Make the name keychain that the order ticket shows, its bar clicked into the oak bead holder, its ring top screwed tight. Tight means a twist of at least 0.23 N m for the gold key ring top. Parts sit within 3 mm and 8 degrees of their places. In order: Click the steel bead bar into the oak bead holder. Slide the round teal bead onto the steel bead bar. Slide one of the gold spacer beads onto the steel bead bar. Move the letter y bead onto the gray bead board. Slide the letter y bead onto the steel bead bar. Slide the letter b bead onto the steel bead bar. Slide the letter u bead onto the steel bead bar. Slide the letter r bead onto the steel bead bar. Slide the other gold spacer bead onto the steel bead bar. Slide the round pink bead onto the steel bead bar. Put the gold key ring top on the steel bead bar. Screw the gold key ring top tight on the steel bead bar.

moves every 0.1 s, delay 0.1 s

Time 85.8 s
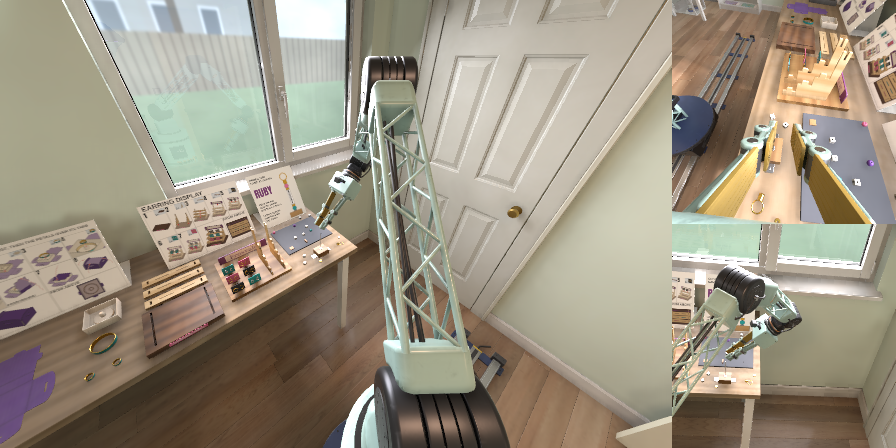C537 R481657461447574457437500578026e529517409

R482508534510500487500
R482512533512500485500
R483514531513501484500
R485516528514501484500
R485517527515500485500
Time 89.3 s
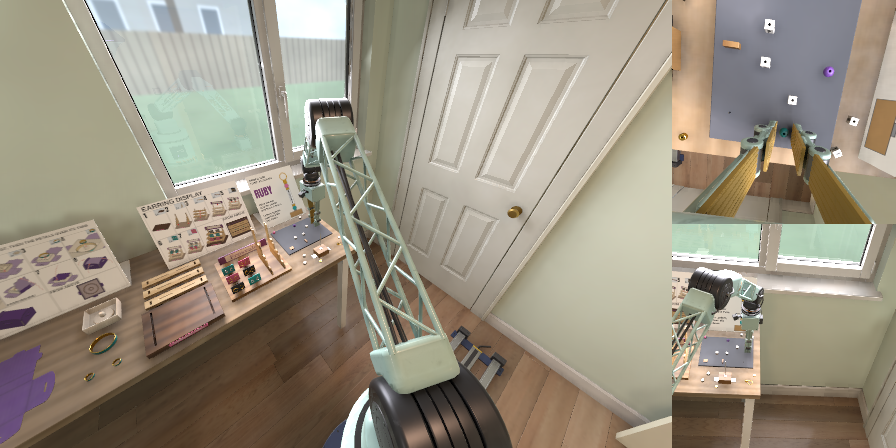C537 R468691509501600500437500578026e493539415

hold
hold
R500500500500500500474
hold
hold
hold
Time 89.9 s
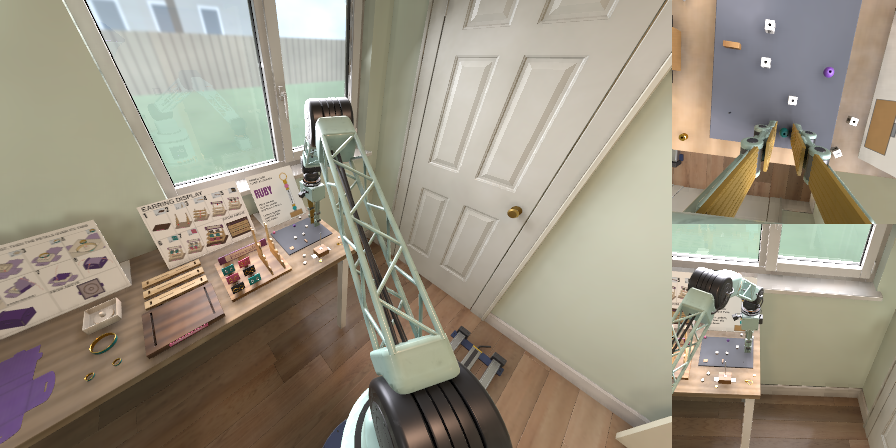C537 R468691509500600500437500578023e493539415

hold
hold
hold
hold
R500486500
R500470498
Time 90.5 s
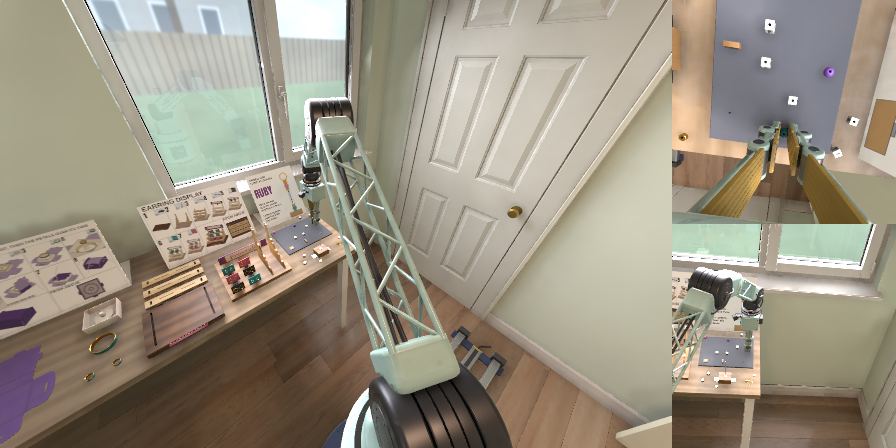C537 R468691509500600500437500578013e493539415

R502454492
R503450486
R505451476
R507455466
R509465457
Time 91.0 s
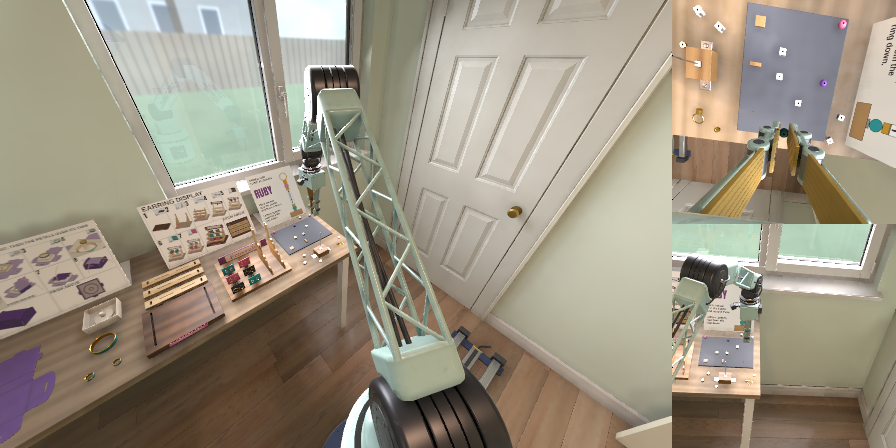C537 R470668501500600502437498578013e496521406

R510473452
R511481448
R511485445
R511489444
R511492445496500500500
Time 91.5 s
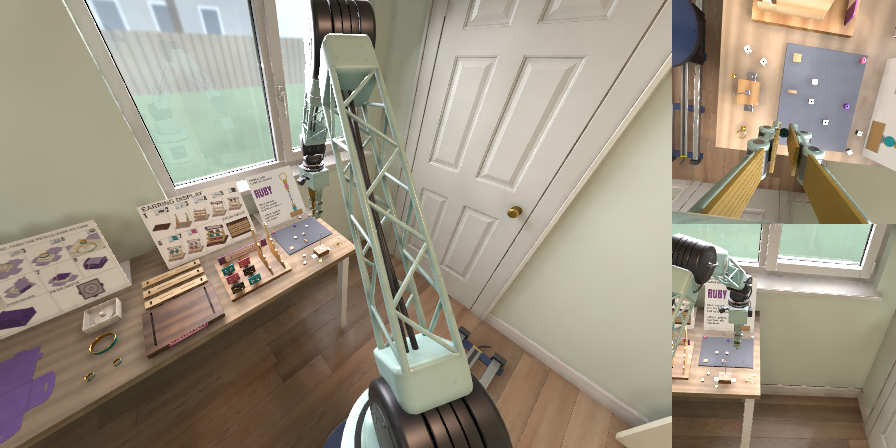C537 R475656475500600503437497578013e499497388

R511497449
R510502455
R507509468
R504513481
R502511493
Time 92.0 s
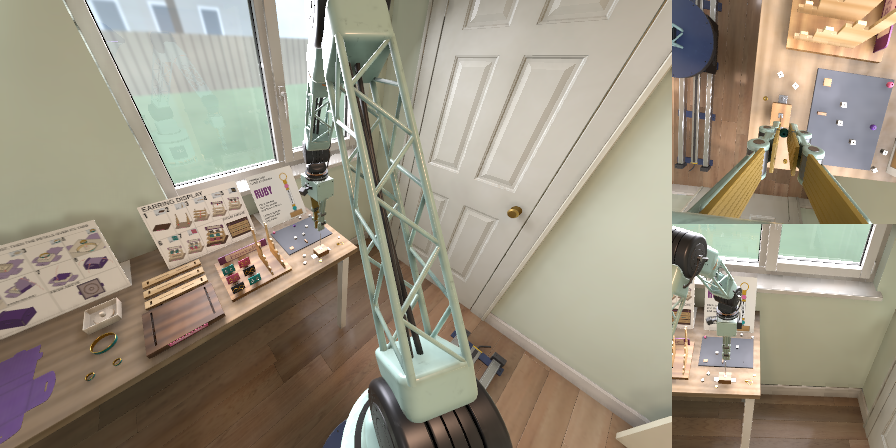C537 R480656454499600501437499578013e502484376

hold
hold
R500500500
R500501500
R500504500
R500509501
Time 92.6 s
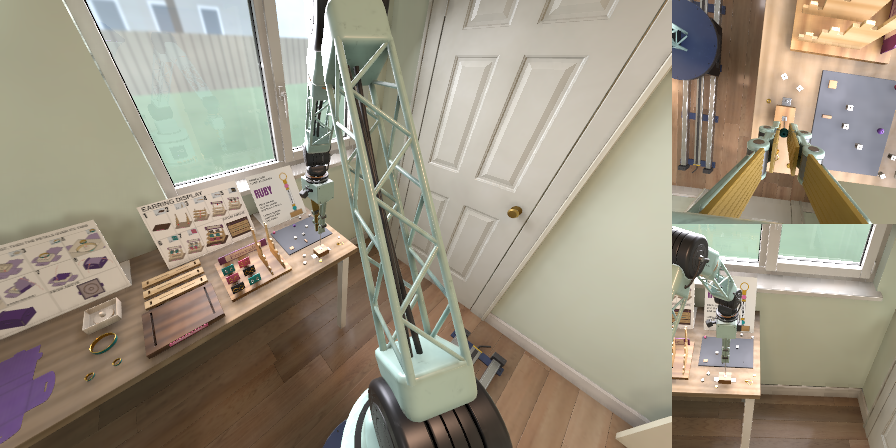C537 R480658452500600499437500578013e502485377

R500515500
R500519500501500500500
R500527500
R500534500
R500539500
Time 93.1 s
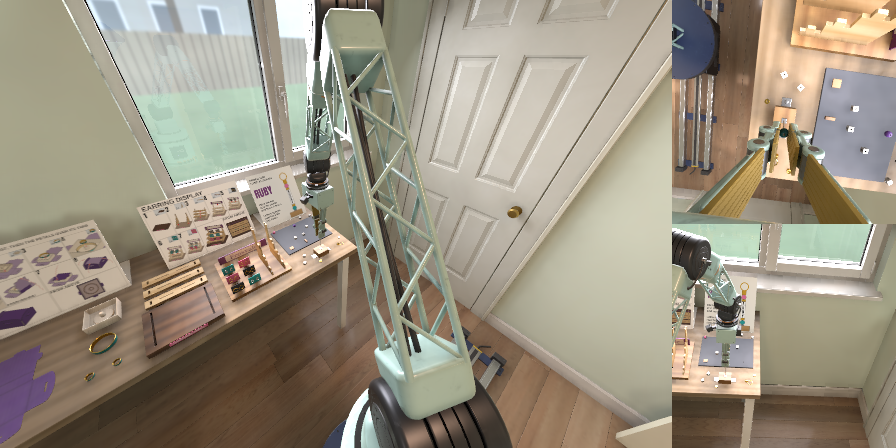C537 R480667453500600500437500578013e500490382

R500537500
R500530500
R500523499
R500511499
R500504500
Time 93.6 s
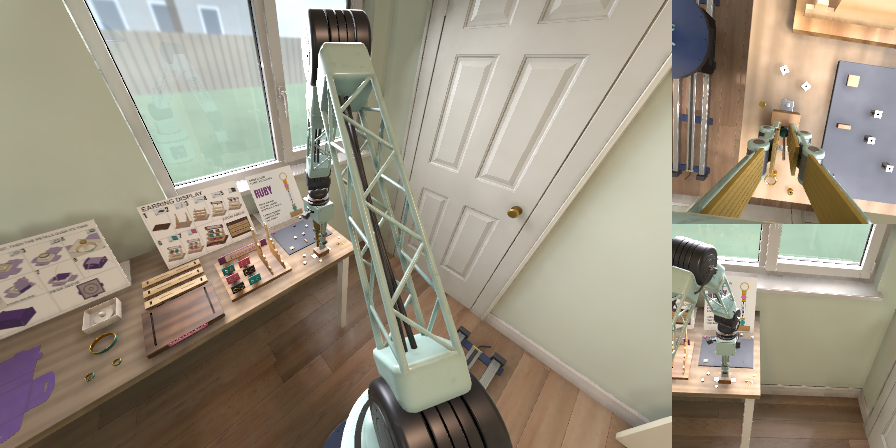C537 R480684452500600500437500578013e498500391

hold
hold
R500500500500500500513
hold
hold
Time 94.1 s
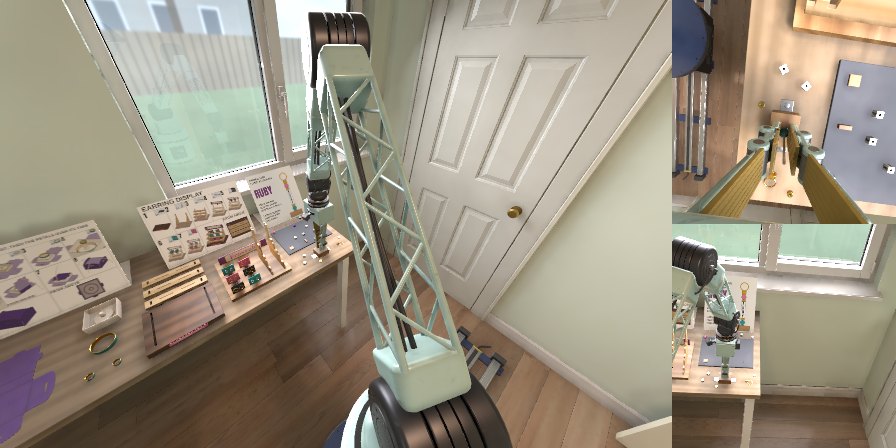C537 R480685452500600500437500578013e498501391

hold
hold
hold
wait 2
R500487500
R500473500
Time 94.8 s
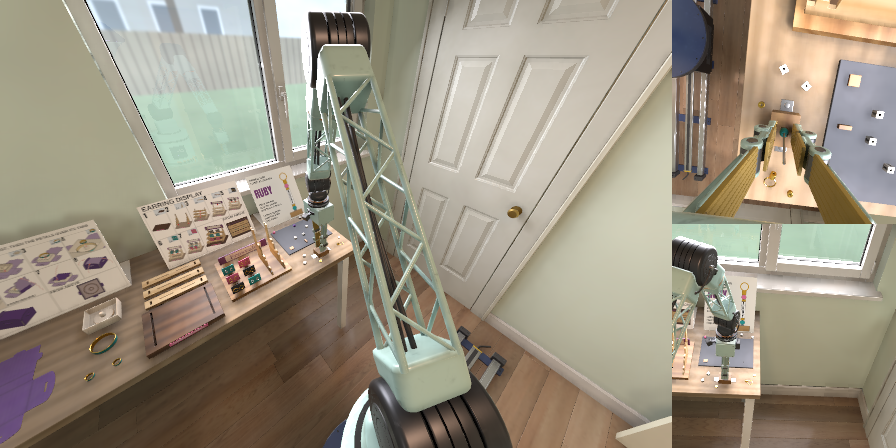C537 R480685452500600500437500578026e498501391

R500457500
R500453500
R500453498
R500458495
R499470489499499499500
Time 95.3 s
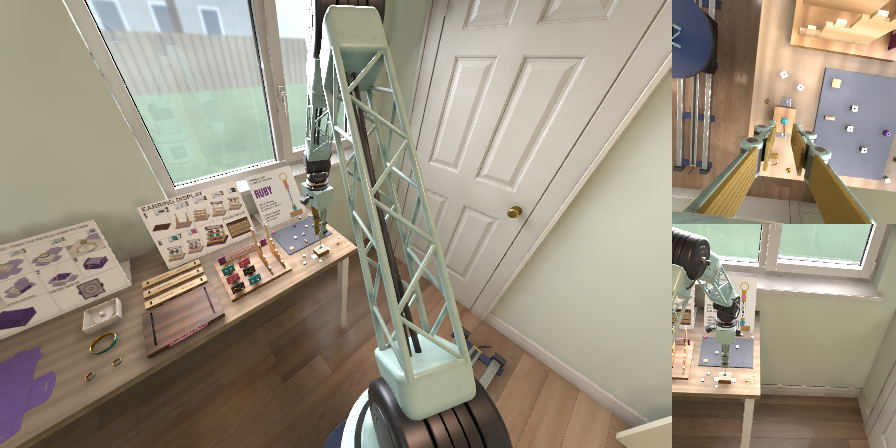C537 R480663452500600501437499578026e501488380

R498483483499497499500
R498500477499495500500
R498514473498493500500
R498529473498491500500
R497539478499489500500
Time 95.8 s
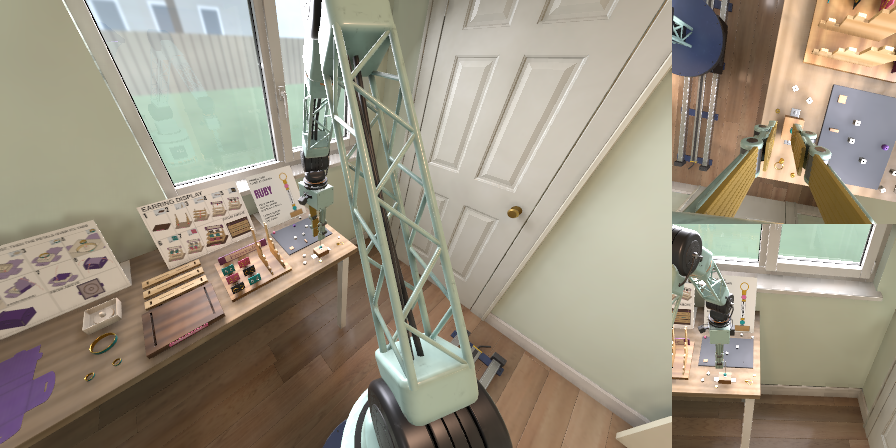C537 R479660441500600501431500572026e501481373

R499547485499488500500
R500547491499489500500
R500541495500493500500
R500530498500496500500
R500516499
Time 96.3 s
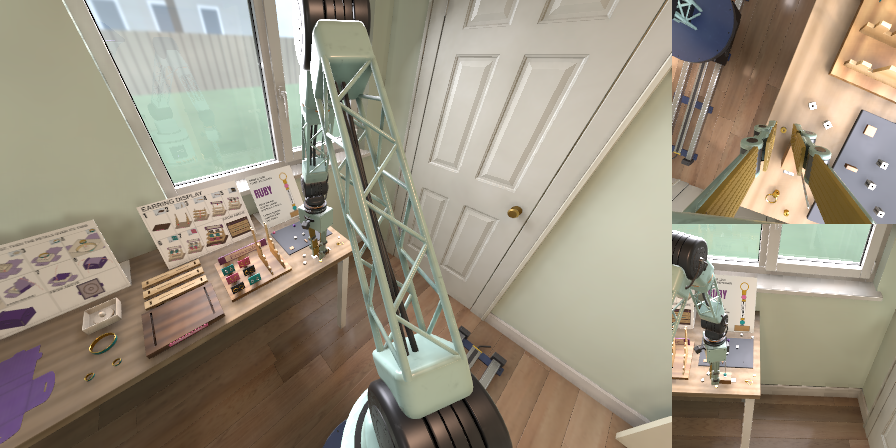C537 R479683435500600499419501559026e496492383

hold
hold
hold
R500508500
R500515500501500501500
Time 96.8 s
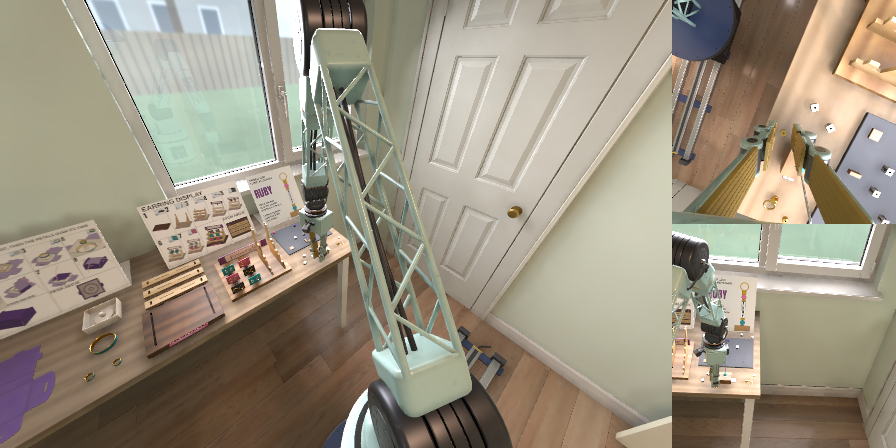C537 R479685435500600500419501558026e495495385

R500519501
R500516500
R500509500
hold
hold
